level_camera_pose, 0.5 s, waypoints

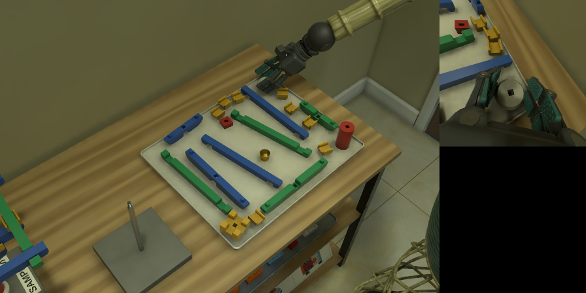R 141 1109 1180, -68 73 -2, -3 0 100, 56. Base. Camera 1147, 0 78 63, 100 0 0
R535777545432573498497500600056 B500500500

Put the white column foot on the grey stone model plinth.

R527764534432573497496500600048
